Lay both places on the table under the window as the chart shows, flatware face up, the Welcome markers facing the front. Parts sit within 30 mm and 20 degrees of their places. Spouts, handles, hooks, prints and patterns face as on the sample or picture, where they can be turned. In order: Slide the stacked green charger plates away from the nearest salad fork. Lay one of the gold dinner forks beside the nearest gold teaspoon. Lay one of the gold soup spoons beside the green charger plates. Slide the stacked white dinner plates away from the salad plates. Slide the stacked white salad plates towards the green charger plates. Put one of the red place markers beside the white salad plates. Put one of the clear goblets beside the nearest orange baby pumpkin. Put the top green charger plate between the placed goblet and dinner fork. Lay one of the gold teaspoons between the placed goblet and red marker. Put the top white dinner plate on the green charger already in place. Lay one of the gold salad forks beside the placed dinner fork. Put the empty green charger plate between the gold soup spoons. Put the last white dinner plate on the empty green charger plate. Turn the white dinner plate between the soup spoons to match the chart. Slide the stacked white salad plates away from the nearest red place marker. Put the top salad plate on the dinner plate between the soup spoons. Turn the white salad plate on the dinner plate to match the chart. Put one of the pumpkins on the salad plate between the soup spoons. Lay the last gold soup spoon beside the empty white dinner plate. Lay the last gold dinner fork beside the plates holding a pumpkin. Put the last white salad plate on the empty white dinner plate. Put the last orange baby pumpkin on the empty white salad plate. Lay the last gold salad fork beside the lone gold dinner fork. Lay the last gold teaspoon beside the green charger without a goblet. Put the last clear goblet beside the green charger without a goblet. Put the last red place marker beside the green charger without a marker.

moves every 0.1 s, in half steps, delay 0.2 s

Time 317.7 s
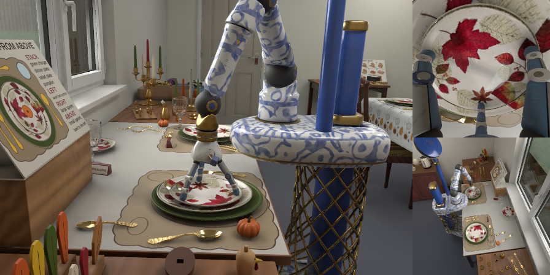C515 R498604508498600499403498524142t500408642i581540643m428541647e532470525

R499492502i497512498m492507494
R500480500i498511498m490508492
R500472500i501499500m497502498
R500480500i502493502m501499502
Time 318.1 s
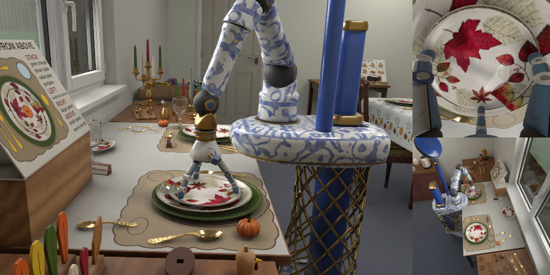C515 R497602508499600499402499520142t500408642i577554640m419548640e532468527

Rm504497504
Ri501495501m504497503
hold
hold
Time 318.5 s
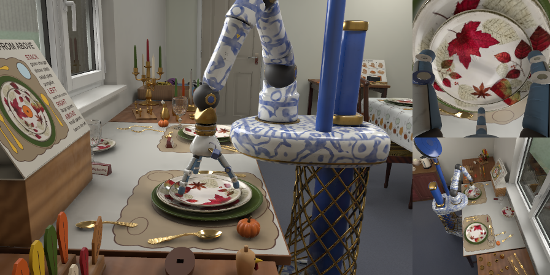C515 R497600508499600499402499520142t500408642i579546642m420546642e534467527

hold
Rt500485488i512507491m488507491
Ri515509488m485509488
Rt500484487i514508488m485508488
Ri510506491m490506491
hold
